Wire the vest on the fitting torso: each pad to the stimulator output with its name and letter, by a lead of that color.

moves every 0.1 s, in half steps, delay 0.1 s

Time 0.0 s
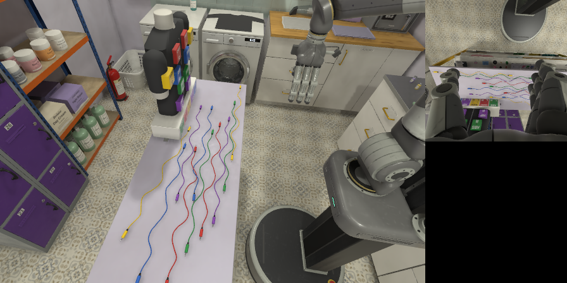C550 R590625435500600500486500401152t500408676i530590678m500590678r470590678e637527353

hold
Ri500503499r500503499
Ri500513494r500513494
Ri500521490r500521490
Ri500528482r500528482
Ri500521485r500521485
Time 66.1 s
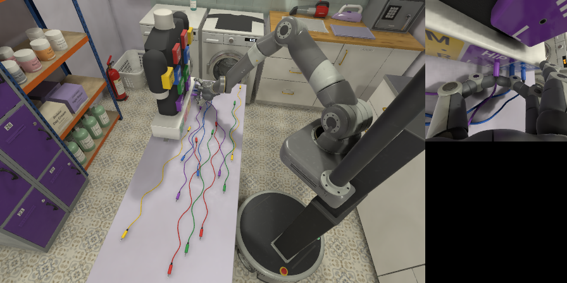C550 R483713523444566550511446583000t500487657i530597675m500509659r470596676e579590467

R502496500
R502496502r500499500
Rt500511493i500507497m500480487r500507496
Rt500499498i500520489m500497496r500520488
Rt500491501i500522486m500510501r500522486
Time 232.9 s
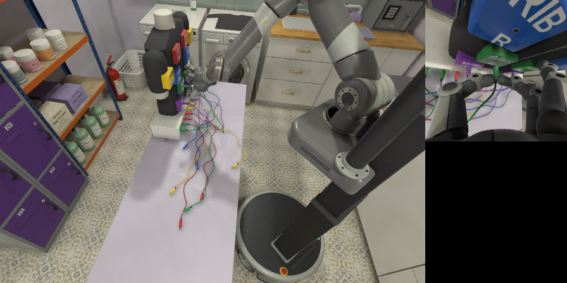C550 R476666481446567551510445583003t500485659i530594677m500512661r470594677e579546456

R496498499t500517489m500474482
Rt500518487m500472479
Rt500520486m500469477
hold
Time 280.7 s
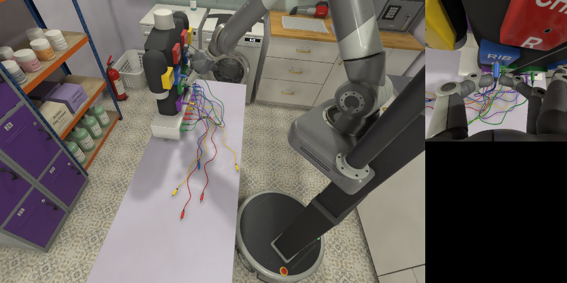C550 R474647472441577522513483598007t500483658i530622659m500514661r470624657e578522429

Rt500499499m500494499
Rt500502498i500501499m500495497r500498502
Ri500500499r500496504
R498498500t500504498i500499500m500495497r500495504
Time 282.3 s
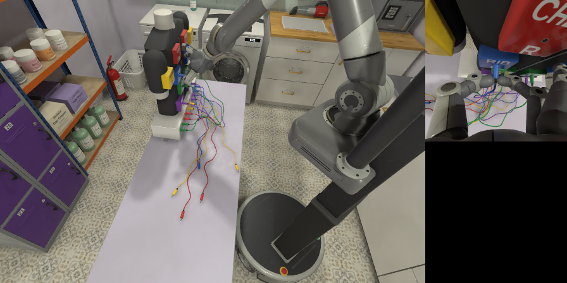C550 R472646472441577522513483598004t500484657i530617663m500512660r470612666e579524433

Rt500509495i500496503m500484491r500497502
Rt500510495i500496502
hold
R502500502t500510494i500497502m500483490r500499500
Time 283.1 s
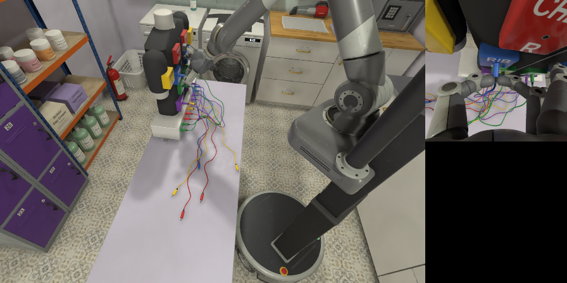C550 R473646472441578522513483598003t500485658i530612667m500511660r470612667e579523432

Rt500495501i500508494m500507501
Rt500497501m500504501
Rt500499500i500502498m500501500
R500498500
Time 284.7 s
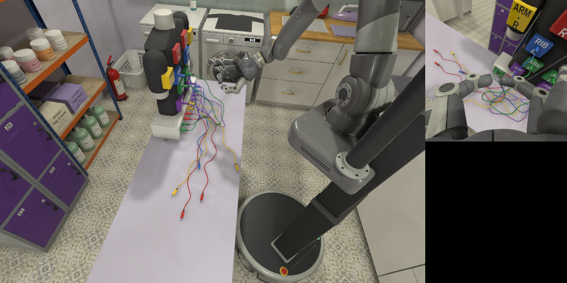C550 R515642448418553477462481591013t500481658i530625657m500517660r470625657e609517436

R539570420509462512500
R523578422509462506500
R506584423512460500500
R493588428515460495500
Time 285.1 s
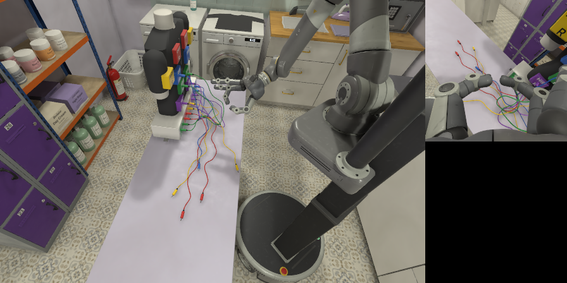C550 R523657430424549457440471575013t500481658i530625657m500517660r470625657e613530453

R480588435518460490500
R469588439520460486500
R458588445519460482500e390544500
R451586453518460480500e393550496
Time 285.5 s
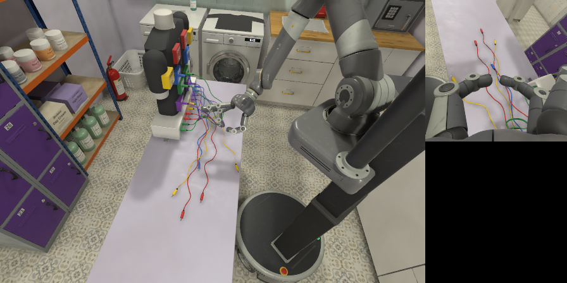C550 R518677415443560444418469549013t500481658i530625657m500517660r470625657e597543461

R443584461516460480500e389554486
R435582464514462481500e379558470
R425580473514462481500e377562456
R418576480513462483500e384570451
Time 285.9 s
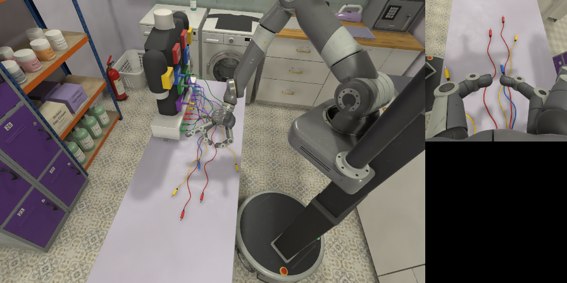C550 R507694407468571438405476522013t500481658i530625657m500517660r470625657e572556459

R425562491508470488500e404568452
R437546503507480492500e430554459
R462524506e462530475
R488508502502498500500
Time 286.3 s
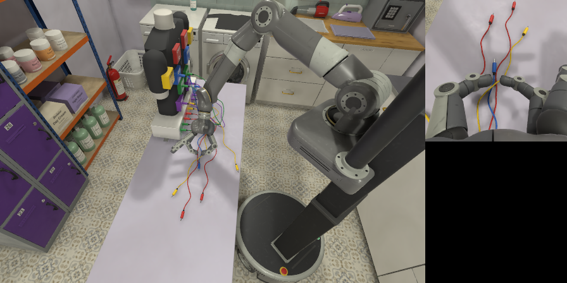C550 R490709405491577437401486497013t500481658i530625657m500517660r470625657e551571449

R500500500
hold
R500500498t500499500m500501500
R501516473
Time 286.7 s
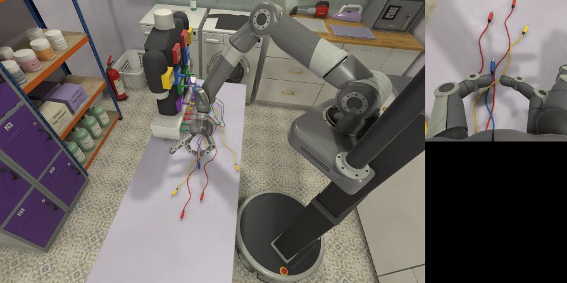C550 R490710405491578438401486497013t500481658i530625657m500517660r470625657e549572447

R504536442
R505544438
R502538459500502502500
R501528487
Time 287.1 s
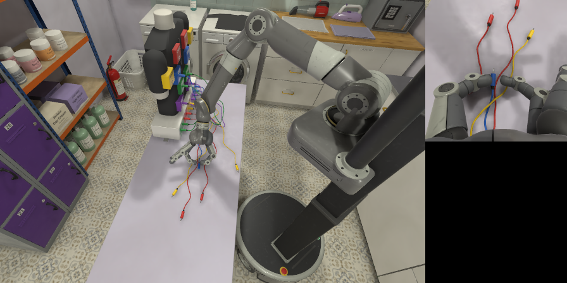C550 R490717395491578438401486497014t500480657i530625657m500518660r470625657e546577446

R502518510
R501510522500500500500
R499504527
R501504522
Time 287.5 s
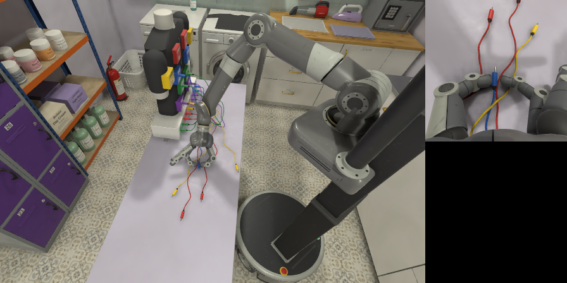C550 R490720396490577438401486498014t500480657i530625657m500518660r470625657e545581447

Rt500499501
hold
hold
R499502504t500504501m500495500
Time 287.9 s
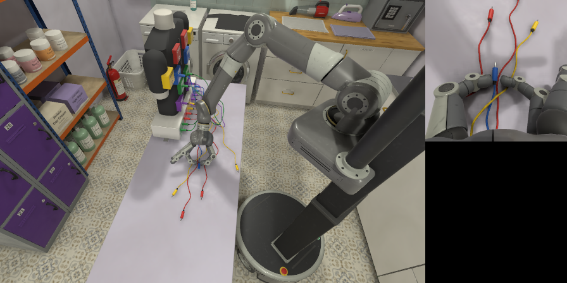C550 R491720398490578438401486498014t500481657i530625657m500518660r470625657e546581447

hold
Rm500495500
R498502502t500504501m500495500
Rm500495500
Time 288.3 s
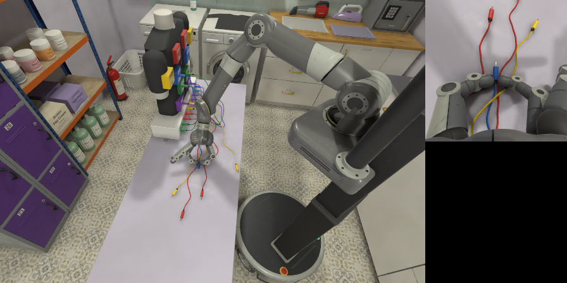C550 R491720399490578438401486498006t500484657i530625657m500513660r470625657e546581447

Rt500499500m500498500
Rt500506496i500497503m500488493r500498501
Rt500513491i500493506m500478485r500495504
Rt500519488m500470478r500492507
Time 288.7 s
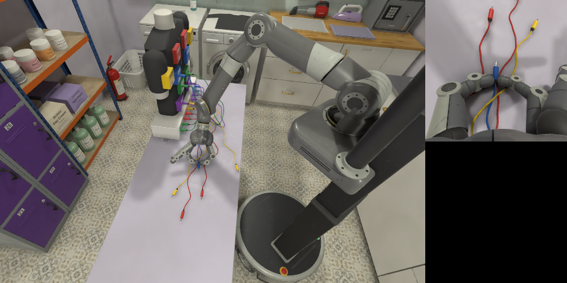C550 R491720399490578438401486498004t500484658i530624658m500512660r470623658e546581447

R500500500i500492506r500492506
R500490500i500492506r500492506
R500478500t500520487i500492506r500492506
R500462500t500519488i500492505m500471479r500492505
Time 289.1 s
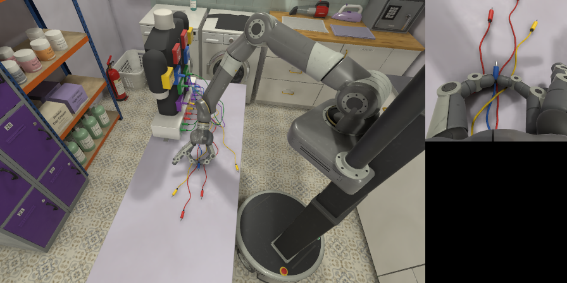C550 R490719399490578438401486498004t500484658i530614665m500511661r470614666e546580447

R500454500t500516490i500492505m500476484r500492505
R500468500t500512493i500492505m500481488r500492505
Rt500510494i500492505m500484490r500492505
Ri500492505r500492505
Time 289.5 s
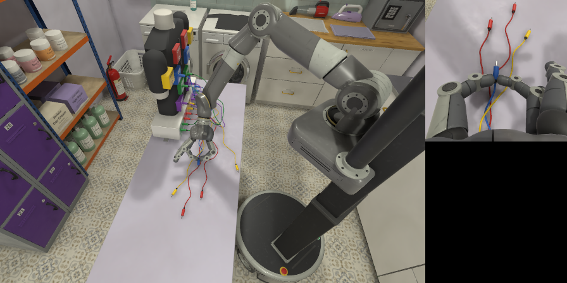C550 R491712399490578438401485497003t500485659i530605671m500512661r470605671e548573447

Ri500494503r500494503
R505494503500502500500
R531468520497516496500
R561442540492530493500i500498500r500498500
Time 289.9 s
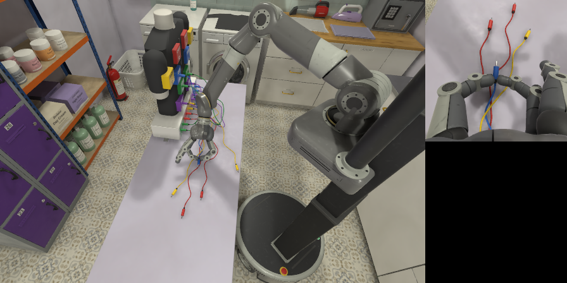C550 R491711399489578438401486500003t500485659i530598675m500512661r470598675e548573447

R578430553490540492500t500511493m500482489r500498501
R577430557490544492500i500497501r500497501e600426540
R572432563492544491500t500513492m500480487
R569432565490544490500t500515490m500477484
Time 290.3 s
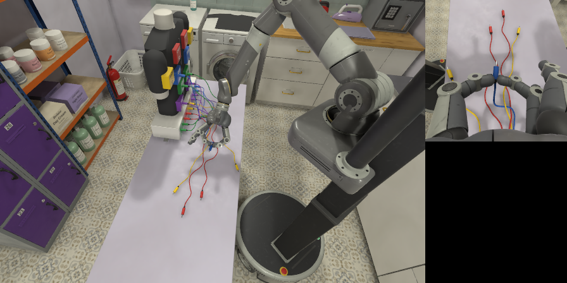C550 R507696412474575439405492531003t500485659i530595676m500512661r470595676e567558457

R566430570490544490500t500517489m500474482
R559428576490542492500t500518488m500472480
R549430578490538492500t500520486m500469477
R542432583490538492500
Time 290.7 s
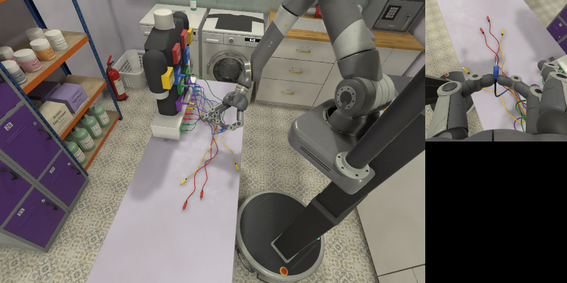C550 R521680428459573446420501561003t500485659i530594676m500512661r470594676e589542458

R532432587490538492500
R523432593492536491500
R510436598492534493500
R498440600492534493500
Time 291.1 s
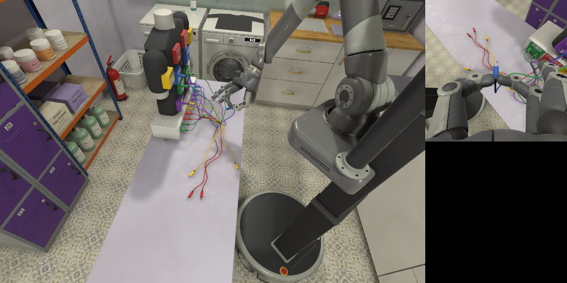C550 R527665448449573454441510580003t500485659i530594676m500512661r470594676e601530451

R486444601492532493500
R478450601492530493500
R466454601495530495500
R458460601495530495500
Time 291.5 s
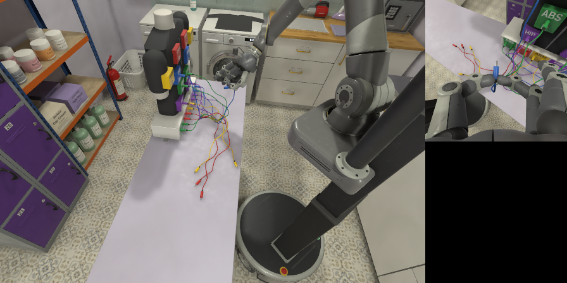C550 R524653470443574463463517591003t500485659i530594676m500511661r470594676e602526446

R449466598495528495500
R442470596495528495500
R436476593497526495500
R429480592497526496500
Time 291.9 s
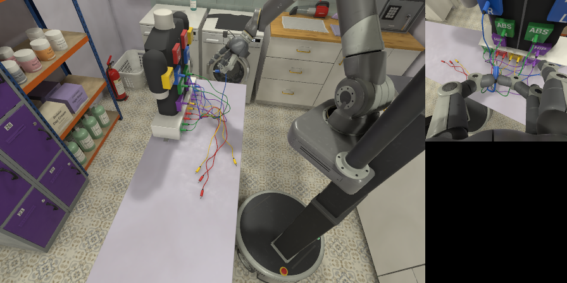C550 R512646492440575472484523596003t500485659i530594676m500511661r470594676e597529448

R425486589497524496500
R421490584497522496500
R421496574500520498500
R427502560500518498500
